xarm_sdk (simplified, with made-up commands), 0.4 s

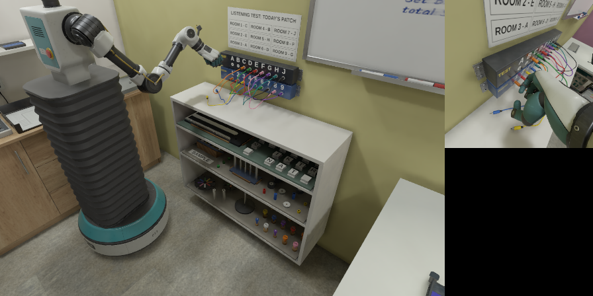R 554 -402 1037, 37 11 -92, 26 -97 -1, 9, tips 17 30 107, 18 64 108, 6 43 74, -10 41 65, -21 40 59. Base. Camera -637 -1296 1549, 66 48 -58, 57 -82 -3
arm.set_servo_cartesian([554.0, -401.8, 1036.9, -179.4, -22.6, 14.9])
arm.set_gripper_position(77)
arm.move_thumb(17.5, 30.0, 106.7)
arm.move_index(17.7, 63.9, 108.1)
arm.move_middle(6.4, 43.4, 73.8)
arm.move_ring(-9.7, 40.7, 64.5)
arm.move_little(-21.5, 39.7, 58.5)
base.move(0.0, 0.0, 0.0)

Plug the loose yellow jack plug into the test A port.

arm.set_servo_cartesian([521.4, -365.3, 937.2, -181.0, -25.9, 32.0])
arm.set_gripper_position(76)
arm.move_thumb(17.3, 30.0, 106.4)
arm.move_index(17.7, 63.8, 108.1)
arm.move_middle(6.4, 43.3, 73.7)
arm.move_ring(-9.7, 40.8, 65.5)
arm.move_little(-21.1, 39.3, 59.2)
